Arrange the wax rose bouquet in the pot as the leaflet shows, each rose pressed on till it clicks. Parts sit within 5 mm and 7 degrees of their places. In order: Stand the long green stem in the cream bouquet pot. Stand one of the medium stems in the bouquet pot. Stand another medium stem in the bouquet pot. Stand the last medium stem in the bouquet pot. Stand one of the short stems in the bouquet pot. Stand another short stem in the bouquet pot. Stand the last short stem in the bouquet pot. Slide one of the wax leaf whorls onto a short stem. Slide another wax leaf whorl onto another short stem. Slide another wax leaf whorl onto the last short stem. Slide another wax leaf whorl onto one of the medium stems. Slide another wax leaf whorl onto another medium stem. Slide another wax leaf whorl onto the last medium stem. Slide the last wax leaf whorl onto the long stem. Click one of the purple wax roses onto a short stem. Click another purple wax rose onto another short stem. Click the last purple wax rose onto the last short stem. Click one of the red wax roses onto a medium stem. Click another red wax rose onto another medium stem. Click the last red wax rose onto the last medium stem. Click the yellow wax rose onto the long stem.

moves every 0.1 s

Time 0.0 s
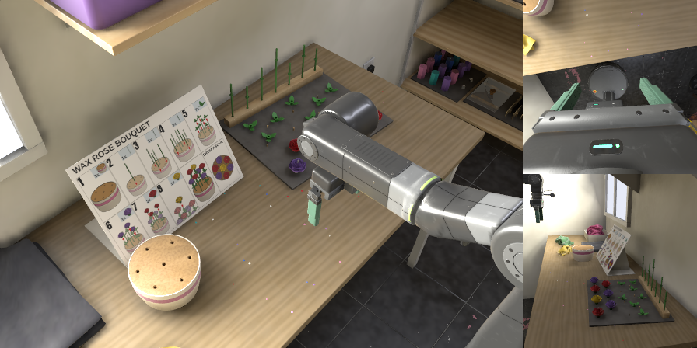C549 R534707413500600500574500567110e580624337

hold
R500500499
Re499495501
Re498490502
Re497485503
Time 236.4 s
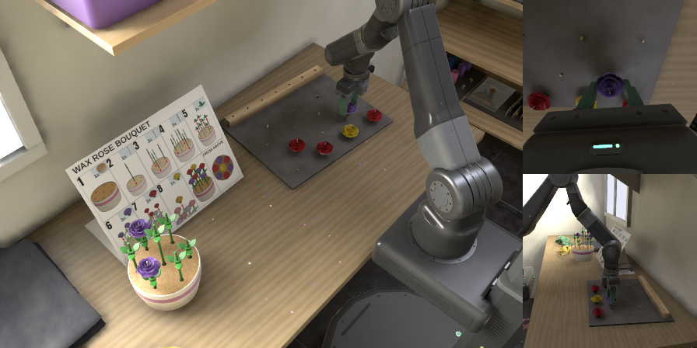C549 R565777563500600500567500574048e574646506

R480477474
R473479465
R468483459500499500500
R467486458
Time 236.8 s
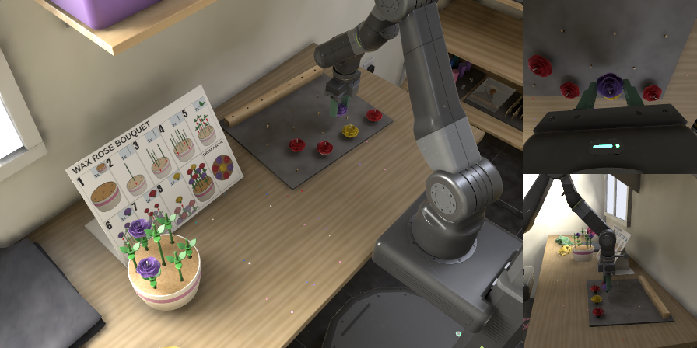C549 R554769549500600500567500575048e570637494

R467488458500499500500
R467489457500499500500
R467489457500498501500
R467489458
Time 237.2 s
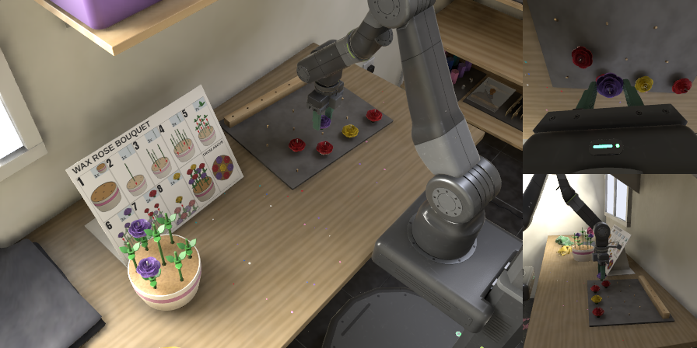C549 R540764531500600501565499576048e564631480

R467490458499499500500
R467490458499499500500
R467489458
R467489458500499501500
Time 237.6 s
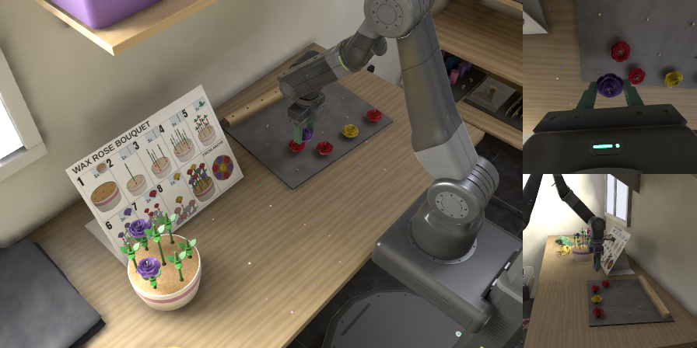C549 R525760513500600500564499577048e560628468

R467489457500498501500
R467489457
R467489458499499500500
R467489459499499500500
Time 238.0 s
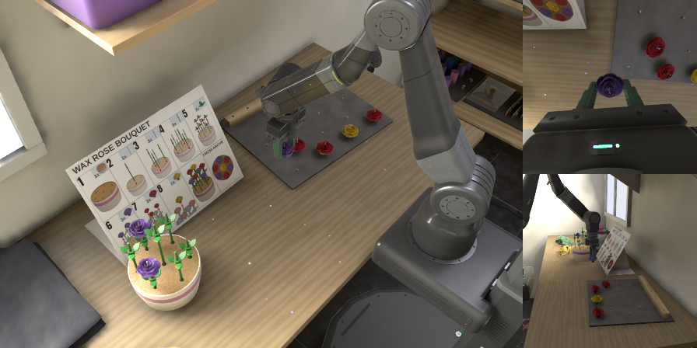C549 R513756497500600501563499578048e557626456

R468489458
R468489458500498501500
R467489458
R468490458499499500500
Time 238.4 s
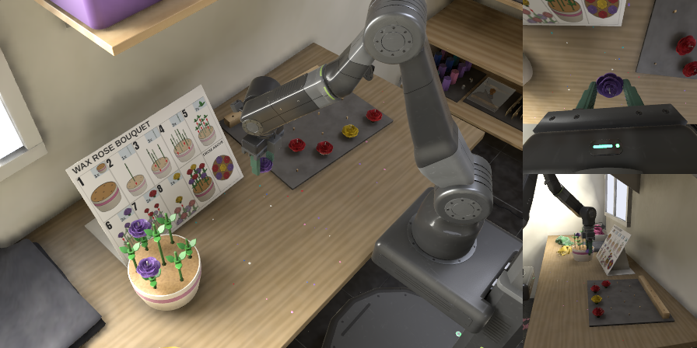C549 R497751477500600501561499579048e554626447

R468490458499499500500
R467489459
R467489459499499500500
R468489459499498500500
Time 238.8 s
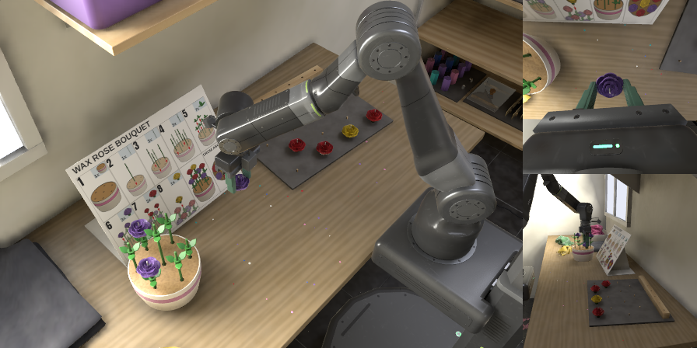C549 R482747459501600500560499580048e550628438

R468489458
R468489458500499501500
R468489459500499501500
R468489459
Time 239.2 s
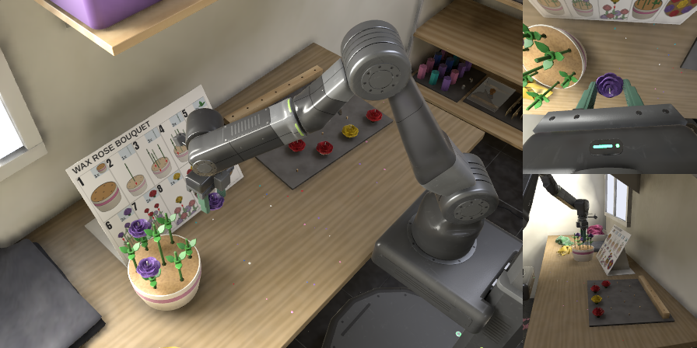C549 R468742441500600501558499581048e544632430

R469489460499499500500
R470490462499498500500
R476492469
R485494478500499501500
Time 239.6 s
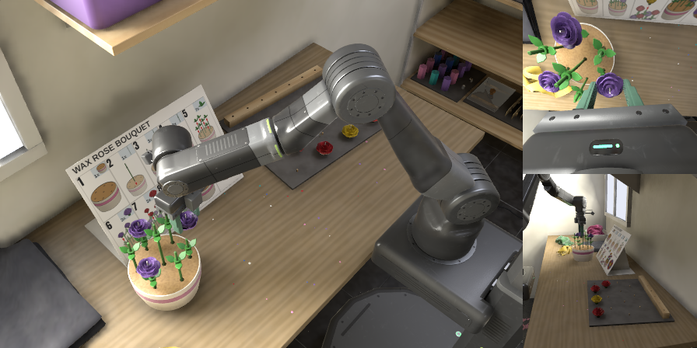C549 R455739424501600500557499582048e537638423

R493496490
hold
hold
hold
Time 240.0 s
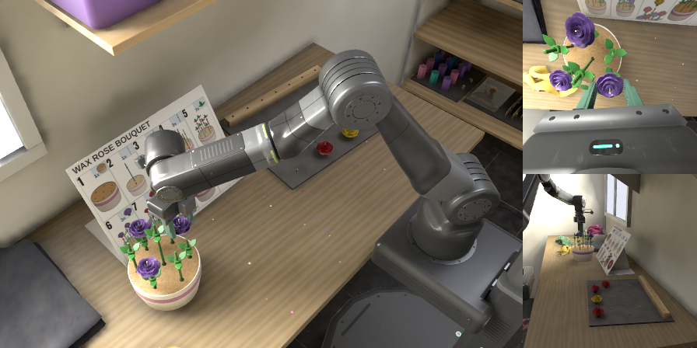C549 R453738422500600500557500582048e537639421

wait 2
R502499501
R503499501
R503499501
hold
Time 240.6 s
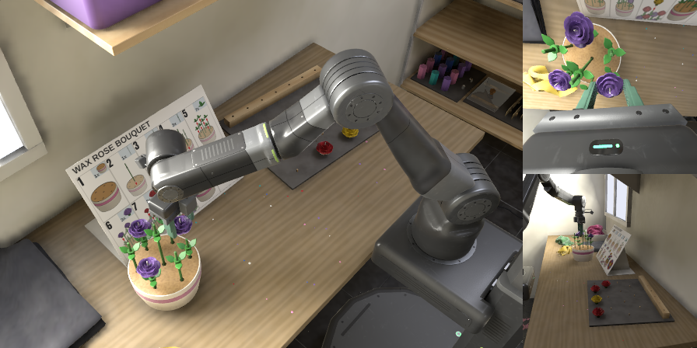C549 R453738422500600500557500582048e537639422

hold
R504503498
R507507496
R507509496
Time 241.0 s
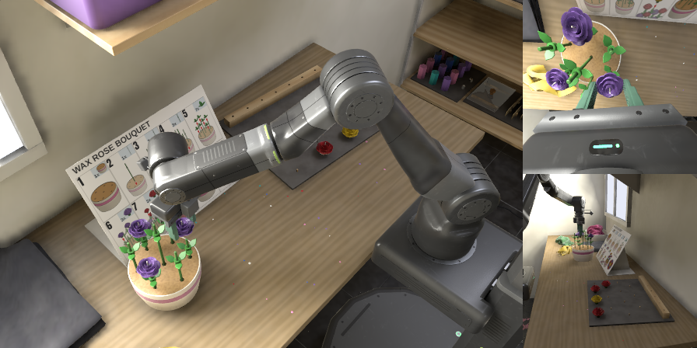C549 R454740421500600500557500582048e537639421

R505509498
R502508499
R501507500
R501506500
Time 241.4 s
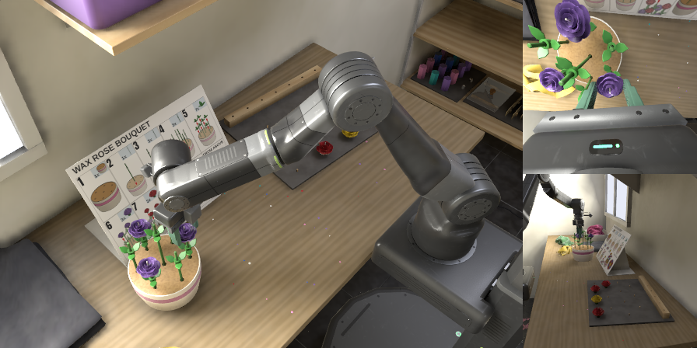C549 R455743421500600500557500582048e536639421

R502505500
hold
R501500500
hold
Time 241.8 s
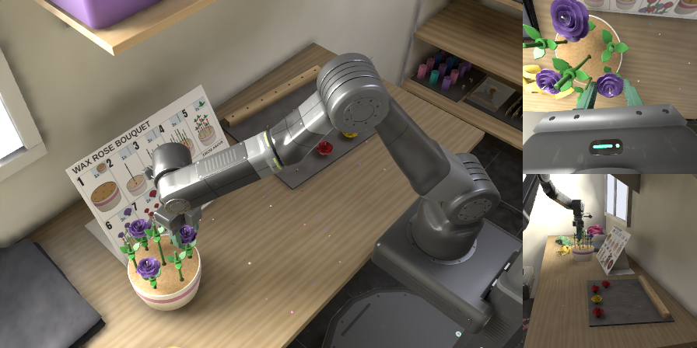C549 R455745421500600500557500582048e536640420

hold
R501504501
R501508501
R501510501
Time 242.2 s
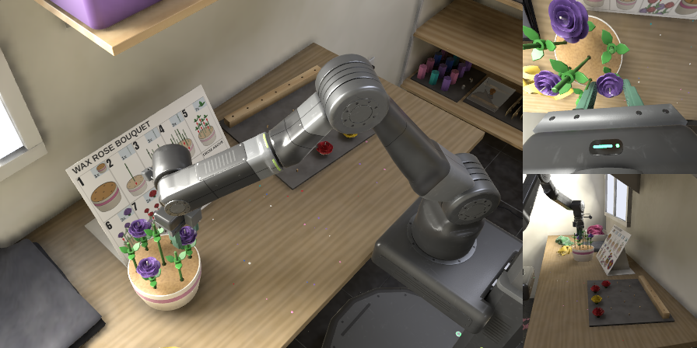C549 R455746421500600500557500582048e535640420

R501512500
R502513500
hold
hold
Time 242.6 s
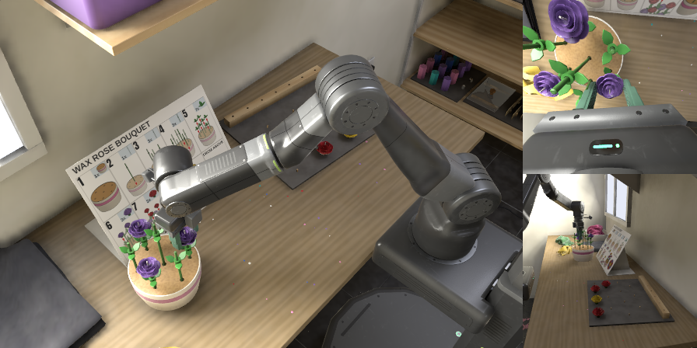C549 R455747421499600500556500583048e535641420

hold
R502501501
R502493501
R502492501
hold
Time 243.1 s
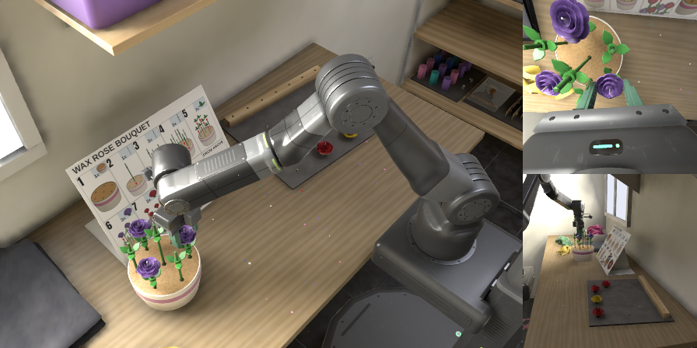C549 R455746421500600500557500582048e536640420

hold
hold
R501502500500500500509
R501505500500500500510
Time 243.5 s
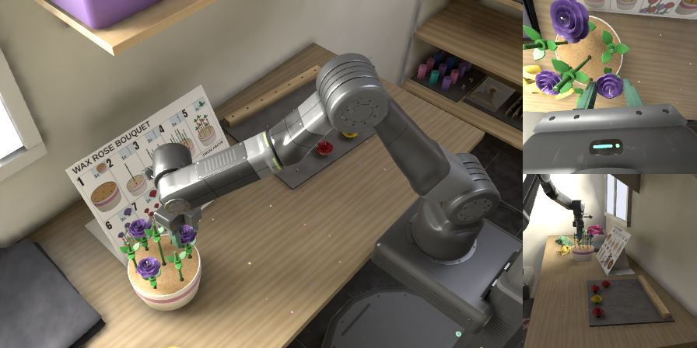C549 R455746421500600500557501582050e535640421

R502504500501500500508
R502501500
R501499500500500500500
hold
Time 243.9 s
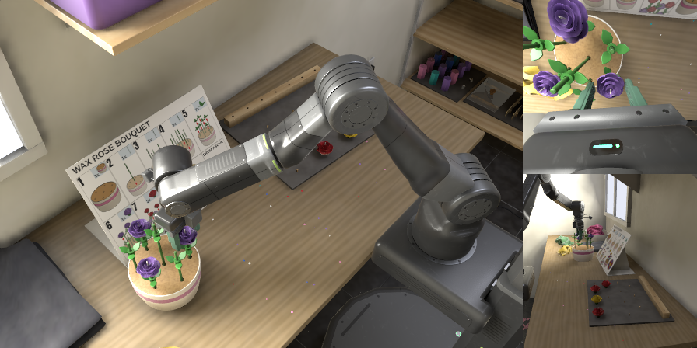C549 R455747421500600500557500582056e535641420

hold
hold
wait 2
R502489500
R502479501500500500504
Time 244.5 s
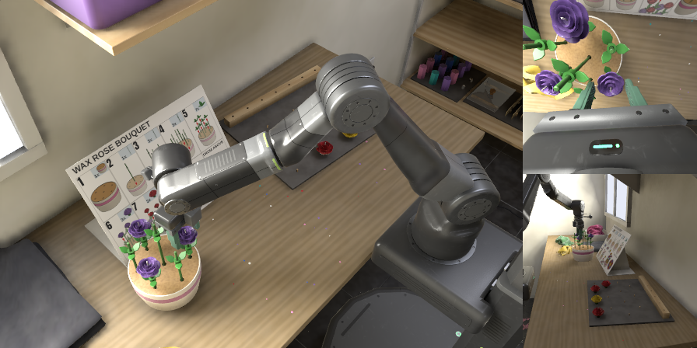C549 R455744421500600500557500582056e536640420

R503473502
R505474505
R510483515500501500500
R517493526
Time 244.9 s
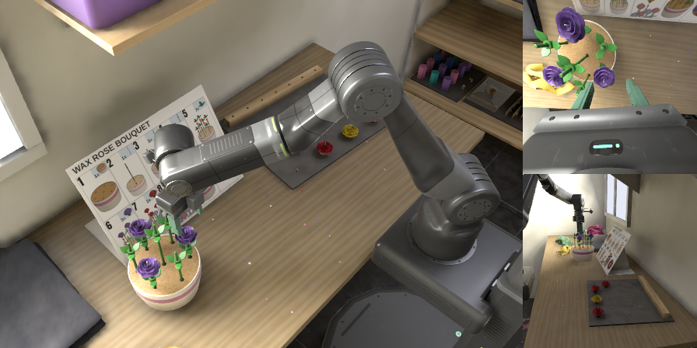C549 R457736424500600500557500582060e540636423

R524501537500501500500
R529506543500502500500
R530511545500503500500
R530514545500503500500
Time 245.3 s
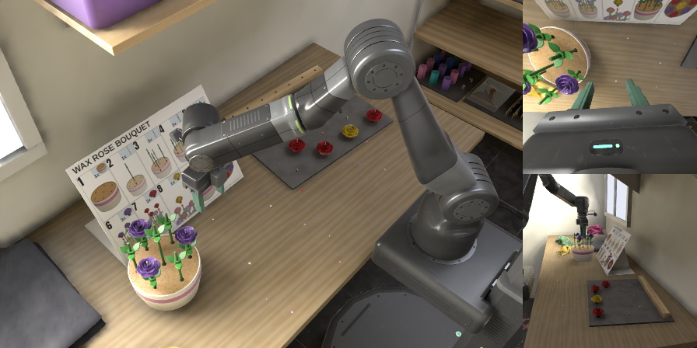C549 R469739444500600500560500580060e546631431

R530516545500503500500
R530517545500503500500
R529517544501503500500
R529516544501503500500
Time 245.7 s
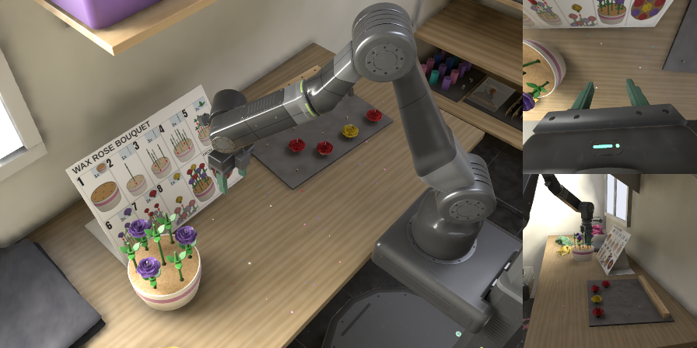C549 R481747463500600500563500577060e549629439

R530516545500503500500
R530517545500503500500
R530517545501503500500
R530517544501503500500
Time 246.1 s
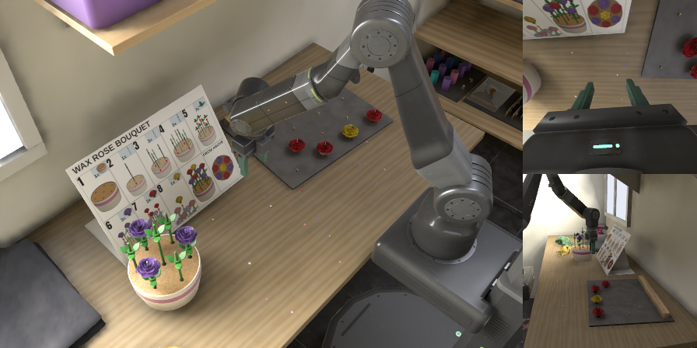C549 R494755482500600500567500575060e550629449

R530516544500503500500
R529516545500503500500
R529517545501503500500
R530517544501503499500
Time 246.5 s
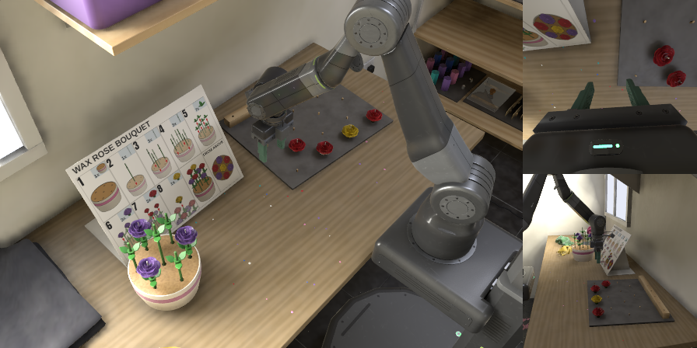C549 R505761499500600499570501572060e550632461

R529517544501503500500
R529517544501503500500
R529516543501503500500
R528515541500503500500
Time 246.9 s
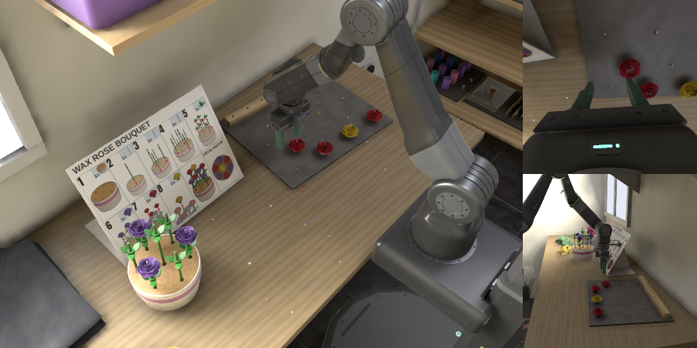C549 R517769518500600500573500569060e551636474

R522512533500503500500
R515508523
R508504511
hold
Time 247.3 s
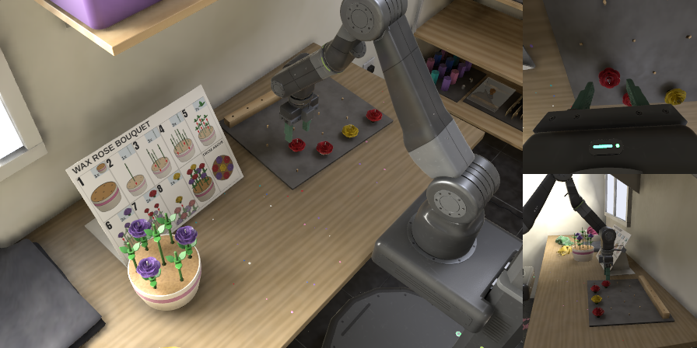C549 R524773529500600500574501567060e553639482

hold
hold
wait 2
R500499498
hold
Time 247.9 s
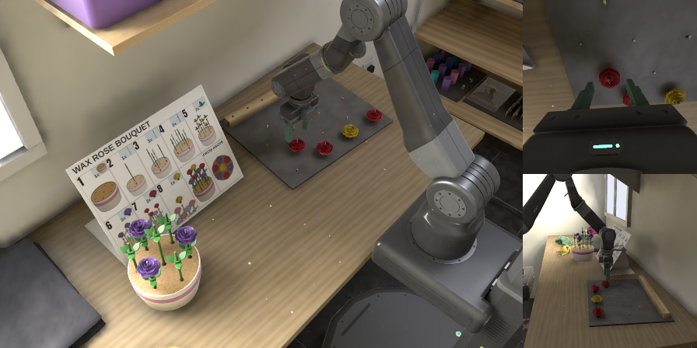C549 R523773529500600500574500567060e553639482

R500500499
hold
hold
R502504498
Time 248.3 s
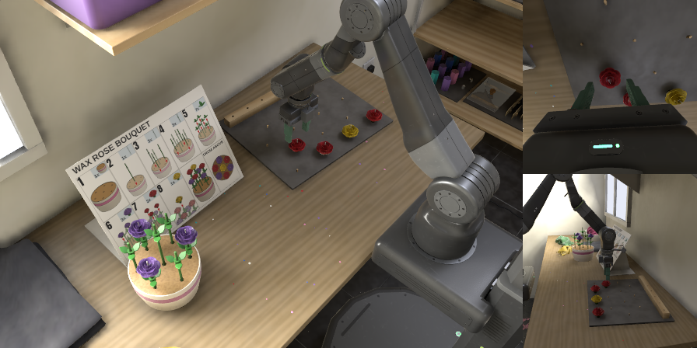C549 R523773529500600500574500567060e552640482

R503510497
R503513497
R501514498
R501515499
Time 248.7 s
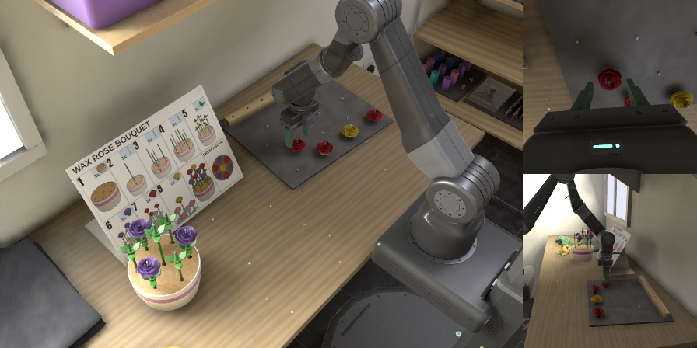C549 R524778528500600500574500567060e550642484

R500515499
R501512499
R500507500
R501503500
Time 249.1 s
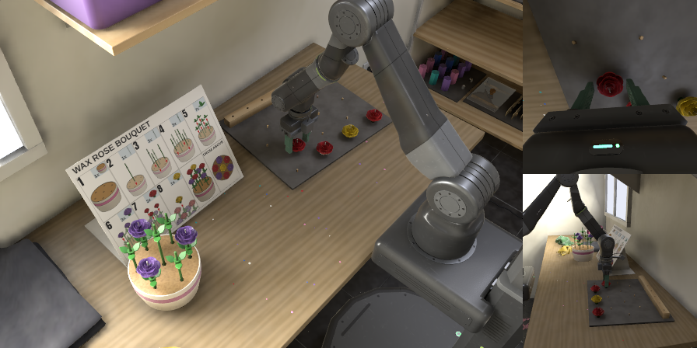C549 R524784528500600500574500567060e548645486

hold
R501499499
R501499499500500500482
hold
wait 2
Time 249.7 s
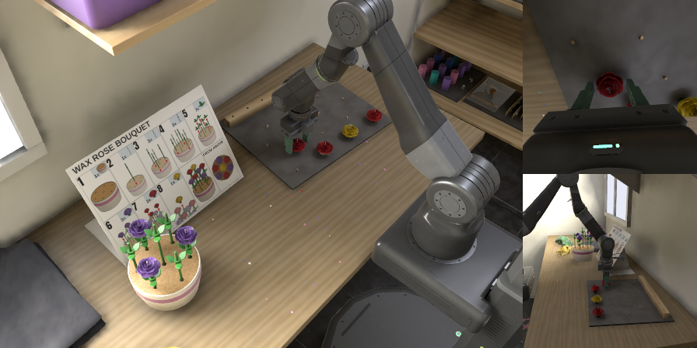C549 R524784528500600500574500567060e548646486

hold
hold
hold
R500499499500500500493
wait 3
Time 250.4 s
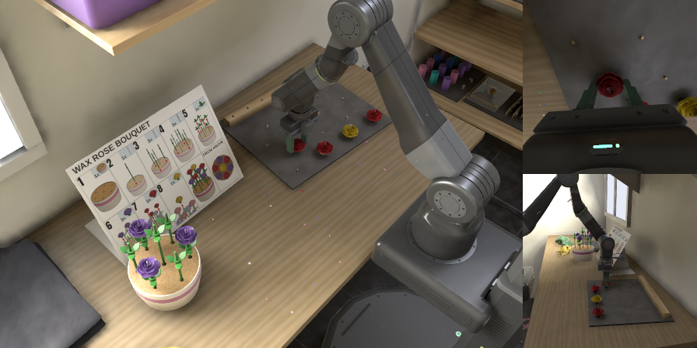C549 R524784528500600500574500567048e548646486

R501490500500500500504
R500480498
R495476490
R489477480
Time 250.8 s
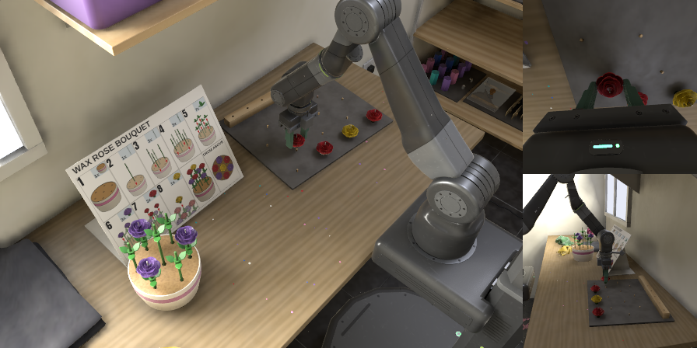C549 R523777526500600500574500567048e550641483

R481478469500499500500
R477480461
R474480457500498500500
R474480457
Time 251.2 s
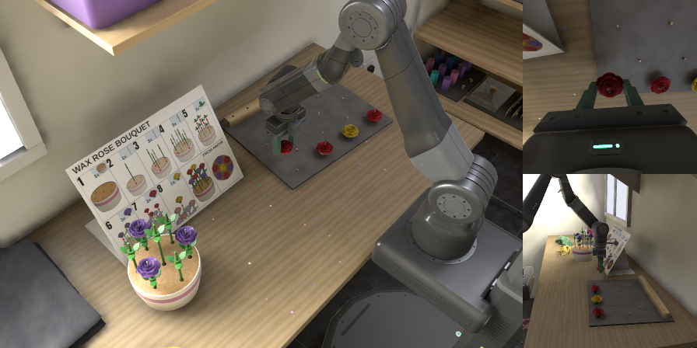C549 R512767509500600500573500568048e550635470

R475480457500499500500
R474480457500498500500
R474479457
R474480457499499501500
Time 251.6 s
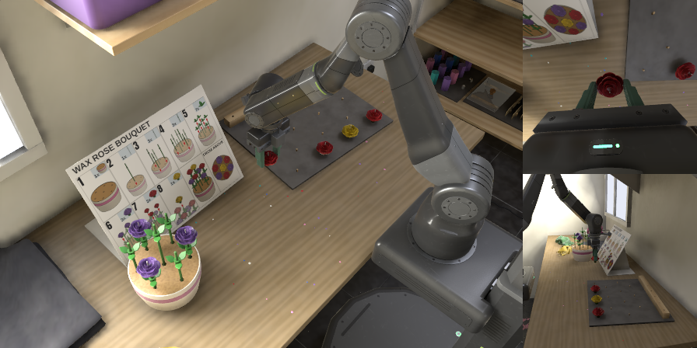C549 R502760493501600501572499570048e550631457

R475480457499498501500
R475480457
R474479457
R474480457499499500500
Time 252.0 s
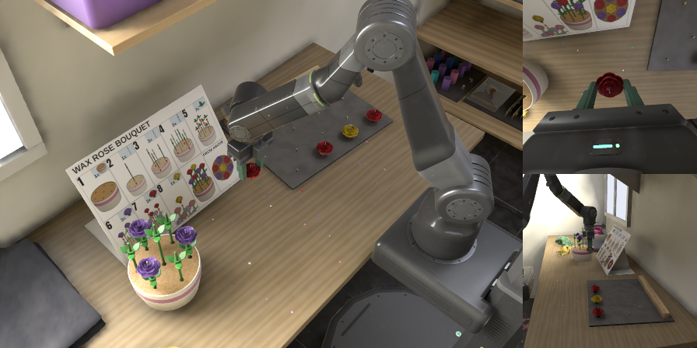C549 R489750472500600501570500571048e551628446

R475480457499498500500
R475480458500498500500
R475479458500498500500
R475480457
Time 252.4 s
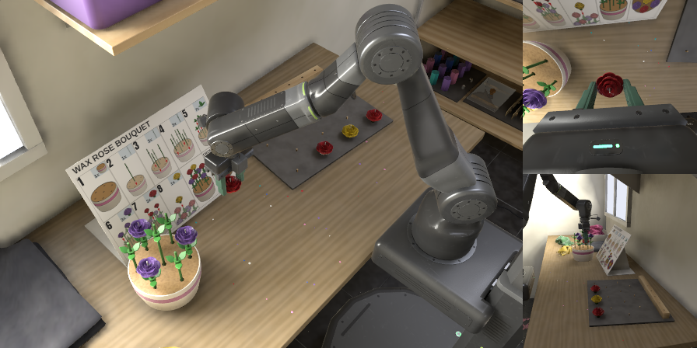C549 R478742453500600501568499573048e550628437

R475480457499498500500
R475480458
R474481458500499501500
R474482457500499501500
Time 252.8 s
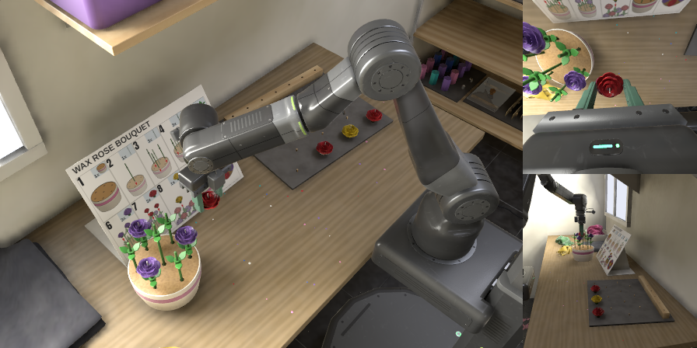C549 R466734435500600501567499574048e548630429

R474484456
R474486456499499500500
R474489456
R475491458500498501500
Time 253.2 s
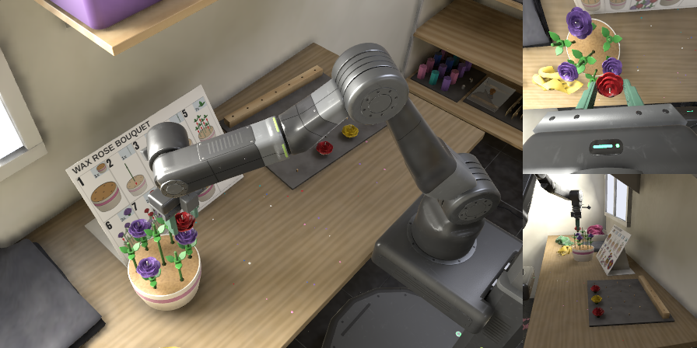C549 R456729418501600500566499575048e542635420

R481494467
R487495478
R494497490499500500500
hold
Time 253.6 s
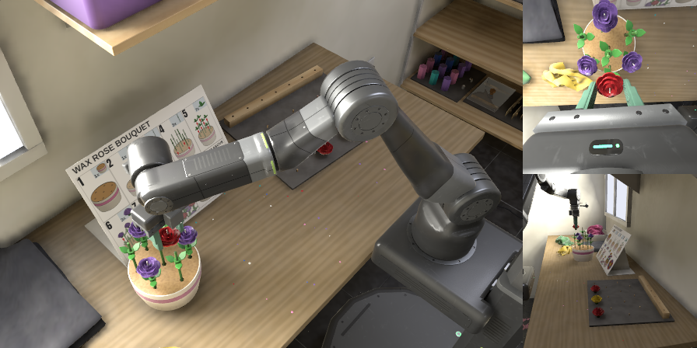C549 R449727407500600500565500576048e537640415

R501499500
hold
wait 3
R502499501
hold
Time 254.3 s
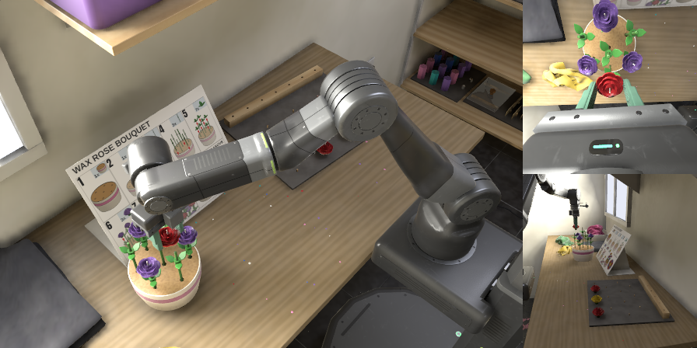C549 R449727407500600500565500576048e537640415

hold
hold
R505503497
R509507494
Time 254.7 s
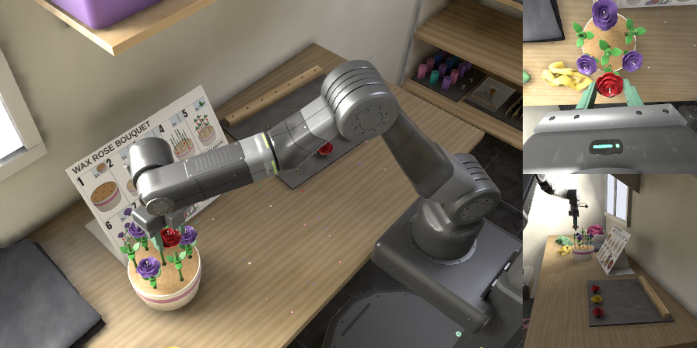C549 R450728407500600500565500576048e538639415

R508509495
R504509498
R502508500
R502507500
